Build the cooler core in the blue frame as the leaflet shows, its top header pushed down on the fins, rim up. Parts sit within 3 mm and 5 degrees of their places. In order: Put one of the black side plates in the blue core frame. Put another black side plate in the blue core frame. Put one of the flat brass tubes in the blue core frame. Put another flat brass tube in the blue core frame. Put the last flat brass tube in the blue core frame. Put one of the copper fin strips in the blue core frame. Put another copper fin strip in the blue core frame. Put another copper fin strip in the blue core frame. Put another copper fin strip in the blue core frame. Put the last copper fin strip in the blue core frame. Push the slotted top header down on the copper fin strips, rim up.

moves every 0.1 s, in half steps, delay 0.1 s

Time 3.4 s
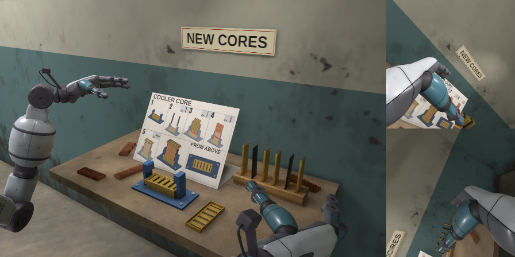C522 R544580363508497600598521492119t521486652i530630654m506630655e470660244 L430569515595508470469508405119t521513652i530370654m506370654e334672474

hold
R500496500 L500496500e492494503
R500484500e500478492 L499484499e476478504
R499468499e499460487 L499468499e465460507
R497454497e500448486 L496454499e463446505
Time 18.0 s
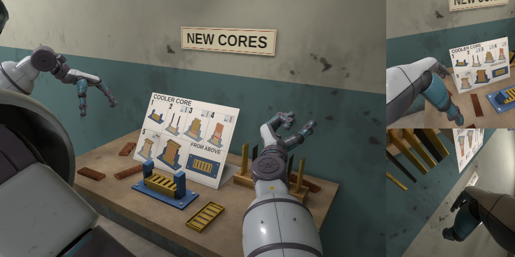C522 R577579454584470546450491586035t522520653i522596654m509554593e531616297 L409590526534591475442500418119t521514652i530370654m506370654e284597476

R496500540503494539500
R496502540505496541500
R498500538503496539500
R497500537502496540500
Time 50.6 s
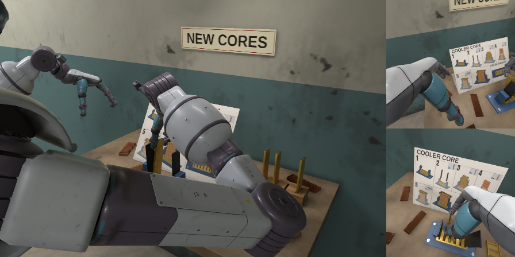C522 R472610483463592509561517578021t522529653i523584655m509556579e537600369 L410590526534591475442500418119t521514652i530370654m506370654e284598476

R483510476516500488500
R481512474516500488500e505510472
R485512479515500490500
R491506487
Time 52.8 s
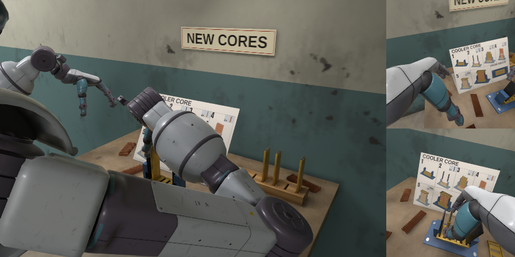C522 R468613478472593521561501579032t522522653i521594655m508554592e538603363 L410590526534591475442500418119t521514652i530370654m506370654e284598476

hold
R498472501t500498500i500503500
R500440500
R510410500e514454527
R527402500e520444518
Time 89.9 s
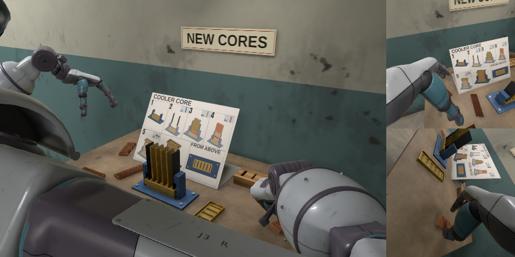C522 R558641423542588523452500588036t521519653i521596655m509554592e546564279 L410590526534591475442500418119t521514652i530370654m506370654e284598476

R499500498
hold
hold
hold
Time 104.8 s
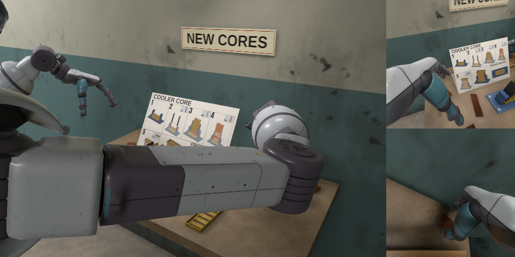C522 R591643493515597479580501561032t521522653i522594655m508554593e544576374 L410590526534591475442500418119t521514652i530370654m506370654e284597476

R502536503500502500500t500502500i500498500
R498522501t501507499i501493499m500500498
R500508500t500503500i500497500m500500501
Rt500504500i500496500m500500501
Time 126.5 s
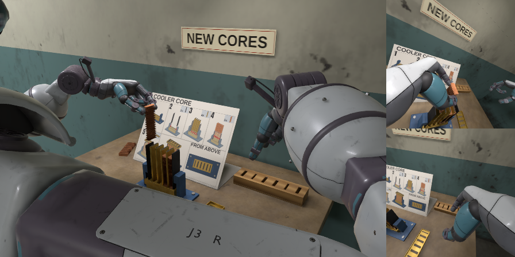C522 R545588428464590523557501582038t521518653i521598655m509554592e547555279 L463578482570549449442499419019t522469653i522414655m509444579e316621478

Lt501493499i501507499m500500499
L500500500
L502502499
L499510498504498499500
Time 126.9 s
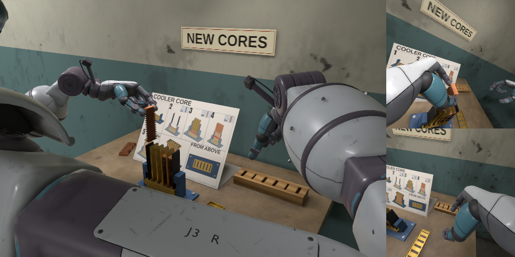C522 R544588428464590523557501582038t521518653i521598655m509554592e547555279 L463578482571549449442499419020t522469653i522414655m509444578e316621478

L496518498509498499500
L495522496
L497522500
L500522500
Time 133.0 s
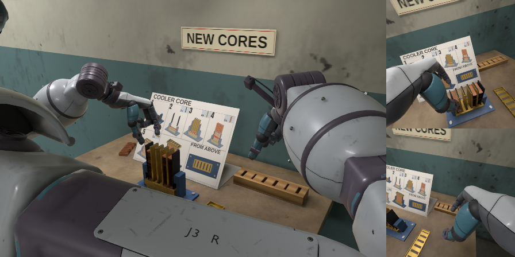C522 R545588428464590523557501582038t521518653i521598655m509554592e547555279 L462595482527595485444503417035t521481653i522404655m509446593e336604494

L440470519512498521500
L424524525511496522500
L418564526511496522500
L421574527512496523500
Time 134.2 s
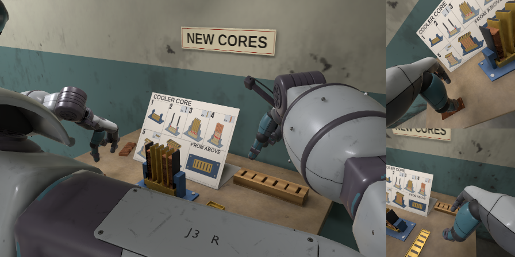C522 R544588428464590523557501582038t521518653i521598655m509554592e547555279 L416628497483598510450500414035t521481653i522404655m509446593e299595487

L459574512505500511500
L480558507502500506500
L494534502
hold
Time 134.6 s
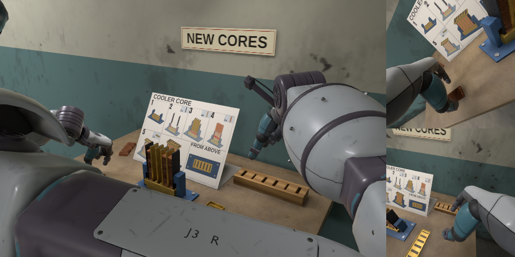C522 R544588428464590523557501582038t521518653i521598655m509554592e547555279 L410640498477597512450499414035t521481653i522404655m509446593e295597483

hold
hold
L504518502502502499500t500499500
L508538501502504499500t500494500i500505500m500500499e499508496
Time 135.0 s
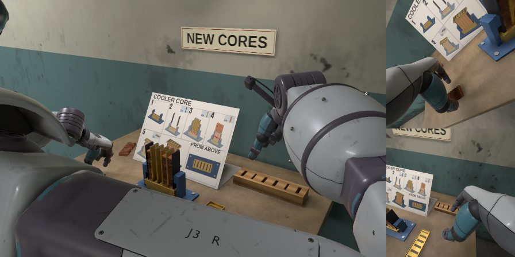C522 R544588428464590523557501582038t521518653i521598655m509554592e547555279 L410641498477597513450500414035t521481653i522404655m509446593e294597483

L507546500t500498500i500501500m499500500e498510494
L503536500t500498500i500502500e498508494
L500524500t501493499i501507499m500500498
Lt500498500i500503500m500500501
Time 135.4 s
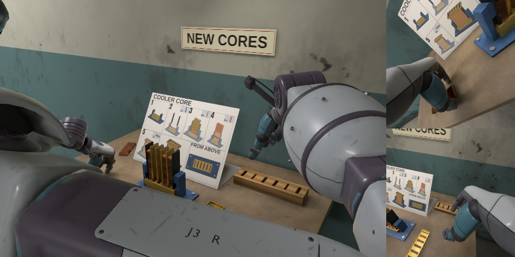C522 R544588428464590523557501582038t521518653i521598655m509554592e547555279 L411648499478597513448500414031t521478653i522406654m508446592e294599482

Lt500496500i500504500
Lt501497500i501504500
Lt501496500
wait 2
Lt501495500i500504500
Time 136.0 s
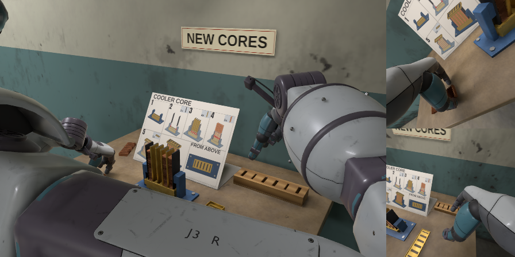C522 R544588428464590523557501582038t521518653i521598655m509554592e547555279 L411648498478597514449500414027t520475653i522409654m508446593e294599482

hold
hold
Lt501495500i501505500
hold
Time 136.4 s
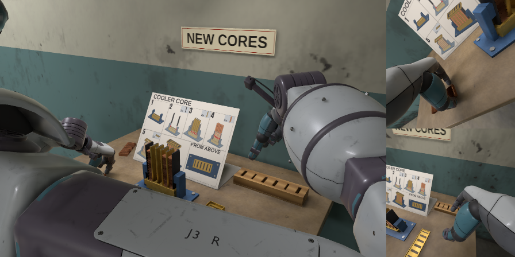C522 R544588428464590523557501582038t521518653i521598655m509554592e547555279 L411648499478597514448500414025t520473653i522409655m508446593e294599482

Lt501495500
Lt501495500i501506500
hold
Lt501495500i501506500
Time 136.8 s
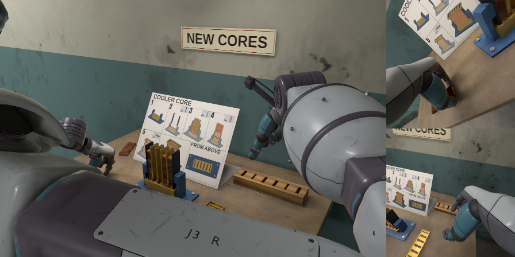C522 R544588428464590523557501582038t521518653i521598655m509554592e547555279 L412648499478597514448501414021t520470653i522410655m508446593e294599482

Lt501499500i501507500
Lt502495499i501507499m500500499
Lt502489497i502513497m500500497
Lt503482495i503519495m500501496
Lt502482495i503519495m500500496
L500492497t502483496m500500496
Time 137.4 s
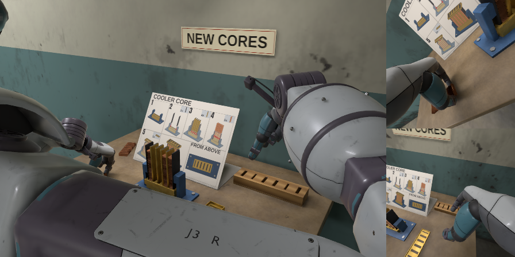C522 R544588428464590523557501582038t521518653i521598655m509554592e547555279 L412648499478597514448501414017t521467653i522413655m508446589e294599482

L505460497496500498500m500500496
L517428496492500489500t502486497i502516497m500500496
L530412491484502477500t502488497i502514497m500500496
L541412485479502471500t501489498i501512498m500500496e493470510
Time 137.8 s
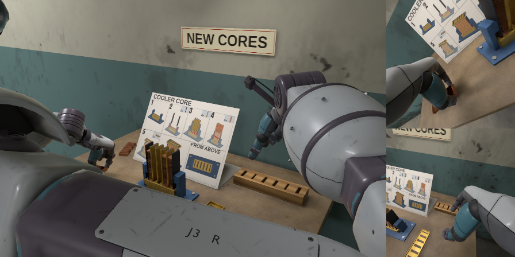C522 R544588428464590523557501582038t521518653i521598655m509554592e547555279 L415636497486599509448500415018t521468653i522413655m508446584e294596484

L544420486477500467500t501491498i501510498m500500496
L544428486476500466500t501489498i501512498m500500496
L542434487477502465500t501487497i502514497m500499497
L540436487477502465500t501485497i502516497
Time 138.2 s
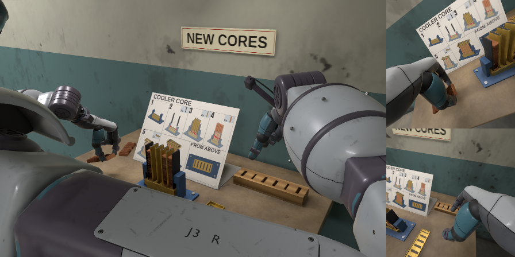C522 R544588428464590523557501582038t521518653i521598655m509554592e547555279 L425621494509599493447499415018t521468653i522413655m508446579e293592484

L538438488477502465500t502483496i503517496m500499499
L538440488476500466500t502482496i503518496
L539442489477500465500e484492494
L538444488477502465500e485496493
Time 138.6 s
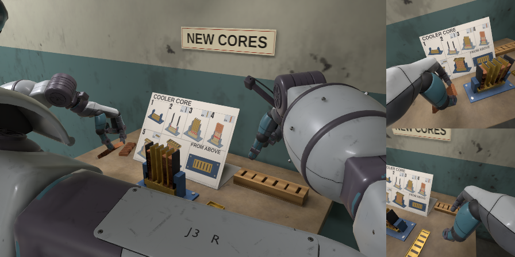C522 R544588428464590523557501582038t521518653i521598655m509554592e547555279 L434609490532592478446498416018t521468653i523413655m508445579e291591484

L536444489477502465500
L538446488474502464500
L538444488477500465500
L538446488477500465500
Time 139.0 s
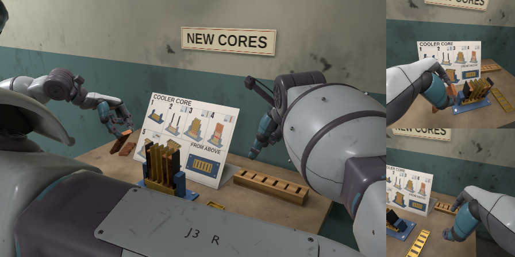C522 R544588428464590523557501582038t521518653i521598655m509554592e547555279 L443597488552578464445498416018t521468653i523413655m508445579e290592482

L540444487477502465500
L542444487477502465500
L544442486477500465500
L546440485477500465500
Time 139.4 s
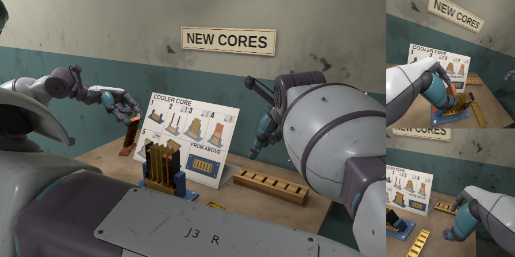C522 R544588428464590523557501582038t521518653i521598655m509554592e547555279 L452584484568557453444499417018t521468653i523413655m508445578e293599481

L549440482477502465500
L557450479478502466500e554556496
L564472476478500469500
L552504480484500477500
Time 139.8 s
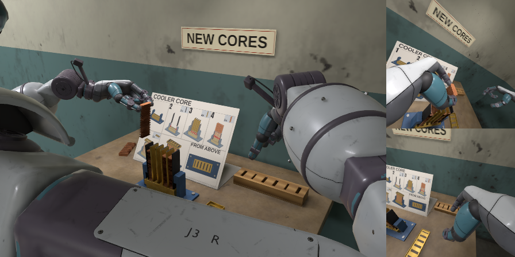C522 R544588428464591523557501582038t521518653i521598655m509554592e547555279 L463573480578532446443499418018t521468653i523413655m508445578e304610481

L527536490
L506540498
L497522500t502488497i501512497
Lt502490498i501511498
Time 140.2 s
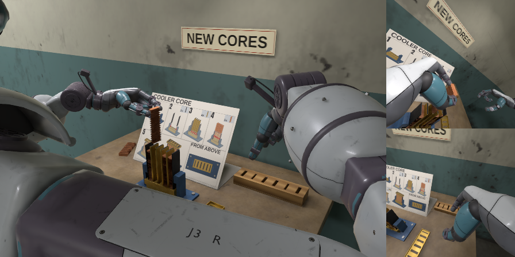C522 R544588428464590523557501582038t521518653i521598655m509554592e547555279 L467578479579526445443499418019t521468653i523413655m508445578e306616477

Lt502492499i501508499
L502502499
Li501508498
L500502500t501492498
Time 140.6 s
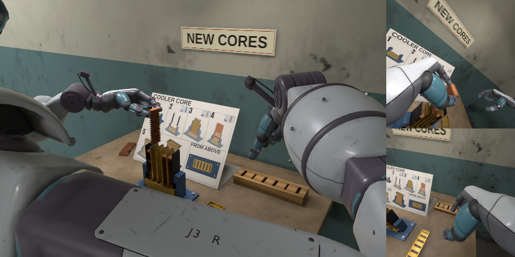C522 R545588428464590523557501582038t521518653i521598655m509554592e547555279 L467578479579527445443499418019t521469653i523413655m508445578e306616477

L502510499505498497500t501493498i501507498
L502518499507496495500t501494499i501506499m500500501
L500524497505496497500
L500522497t500495499i500505499m500500502
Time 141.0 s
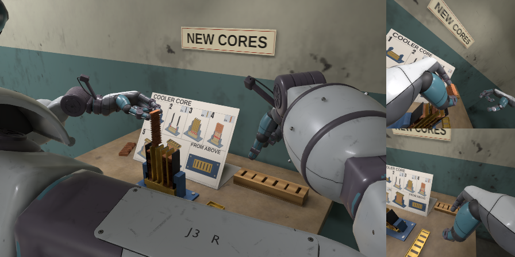C522 R544588428464590523557501582038t521518653i521598655m509554592e547555279 L467581479581527447445503417020t521469653i523413655m508445579e305619475

L500520497502498503500m500500502
L500512500506500508500m500500502
L502504499513500518500m500500502
L502498499519498526500
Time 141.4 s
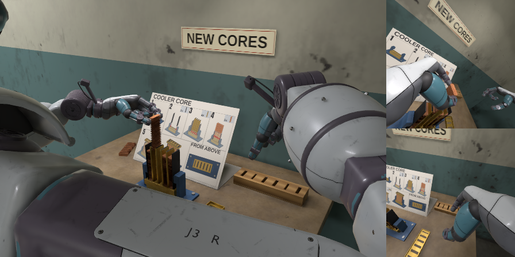C522 R544588428464590523557501582038t521518653i521598655m509554592e547555279 L467585478579533449445504417020t521469653i522413655m508445581e306618476

L503496498521496529500
L503498498523496533500t501493499i501506499
L503498498523498533500i501507499m500500499
L503496498523498533500t501492499i501508499m500500498
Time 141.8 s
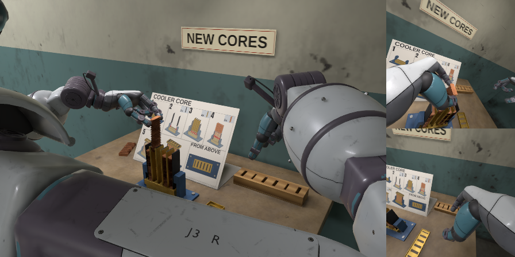C522 R544588428464590523557501582038t521518653i521598655m509554592e547555279 L467585478571557458446505416020t521469653i522413655m508445582e312611484

L505498497524498534500t501491498i501509498m500500497
L504498495524498534500t501490498i501510498
L504498495524498534500e560450543
L507498495523496533500
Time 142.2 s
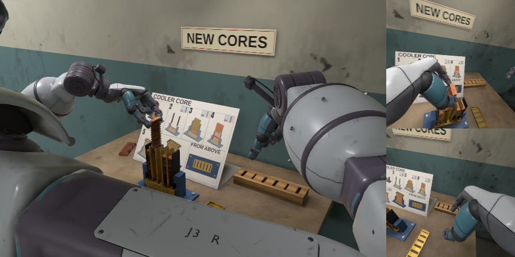C522 R544588428464591523557501582038t521518653i521598655m509554592e547555279 L467586478556577470446506416019t521469653i522413654m508445579e323602492

L507498495523496533500
L508500494524498534500
L507500495524498534500
L507500495524498534500
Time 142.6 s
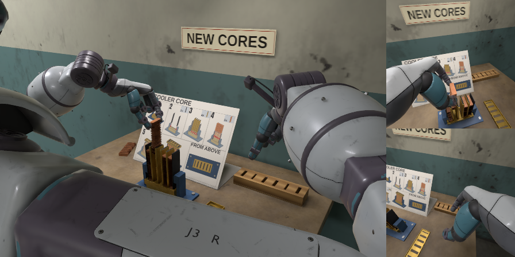C522 R544588428464591523557501582038t521518653i521598655m509554592e547555279 L468586478537592485446507416019t521469653i522413654m508445579e337594499

L507502495523498533500
L508502494522498531500e573452519
L507502495519498526500e556454517
L505500497514498520500e539452514
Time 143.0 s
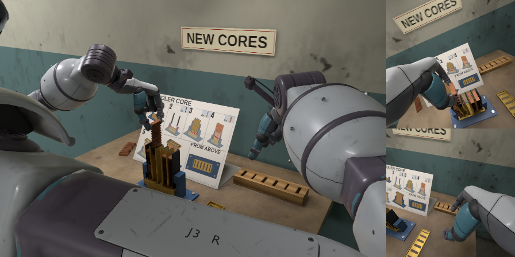C522 R544588428464590523557501582038t521518653i521598655m509554592e547555279 L469587477517599499446509416019t521469653i522413654m508445579e351585503

hold
Lt500492498i501508499
L498500501501500502500t500495499i501505500
Li501504500m500500502
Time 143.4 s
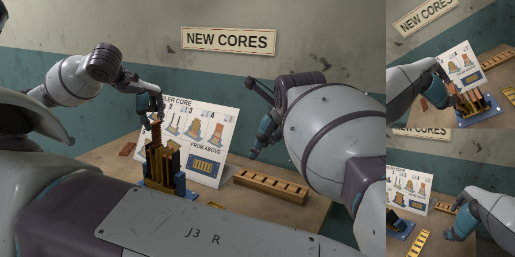C522 R544588428464590523557501582038t521518653i521598655m509554592e547555279 L468587477512599503446509416020t521469653i522413655m508445579e353581504

Lm500500503
L502504499497500500500m500500503
L500518500494500499500i500505499m500500502
L497536502493500497500
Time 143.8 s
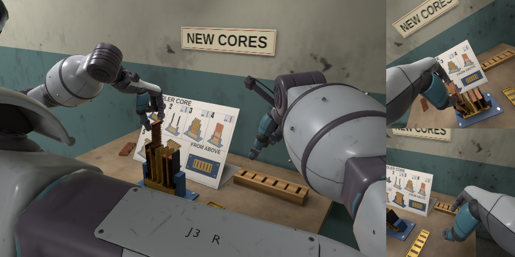C522 R545588428464590523557501582038t521518653i521598655m509554592e547555279 L469589477512599501446508416020t521469653i523413655m508445582e353582504

L497548502493500497500
L497556502494500499500e474528491
L498566501e474528491
L500572500e475532489
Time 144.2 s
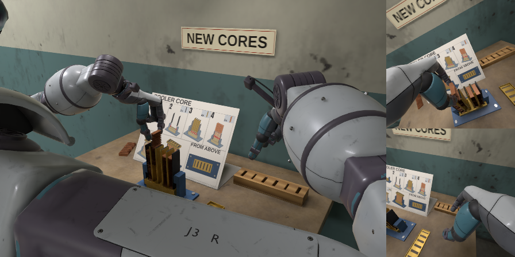C522 R544588428464590523557501582038t521518653i521598655m509554592e547555279 L468600478513599498446505416020t521469653i522413655m508445583e348588502

L500568500e479534488
L500556500e482528488
L500544500e487520492
L500528500
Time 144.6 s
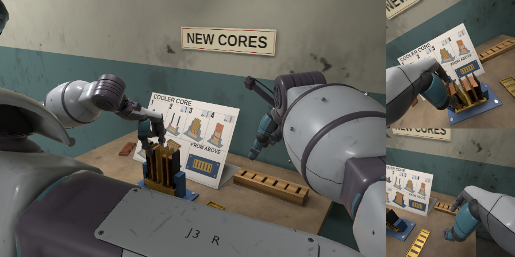C522 R544588429464590523557501582038t521518653i521598655m509554592e547555279 L468612478513599497446505416020t521469653i522413655m508445583e344594499

hold
L500504500
hold
hold
Lm500500501
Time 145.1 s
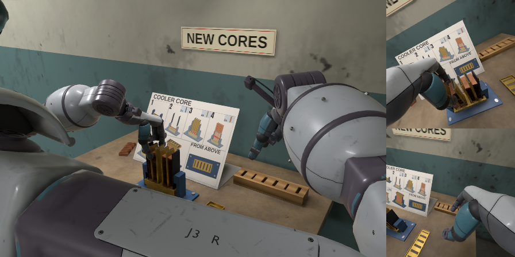C522 R544588428464590523557501582038t521518653i521598655m509554592e547555279 L468614478513599498446505416020t521469653i522413655m508445583e344595499

Lt500498500i501503500
Lt500501500i500499500m500500499
Lm500500499
Lt500501500
Lt500501500i500499500
Lt500502500i499498500
